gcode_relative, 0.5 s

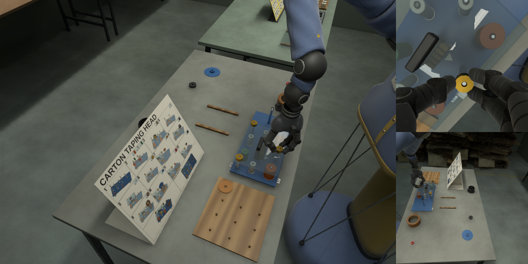R 505 51 100, -1 0 -100, -96 -27 1, 16, tips 0 -20 176, 15 19 178, -15 19 178. Base. Camera 760 756 903, 5 -69 -73, -100 -8 0

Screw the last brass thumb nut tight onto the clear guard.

G91 G1 X0.3 Y-1.9 Z-0.1 A0.3 B-0.5 C-51.2 S0.9
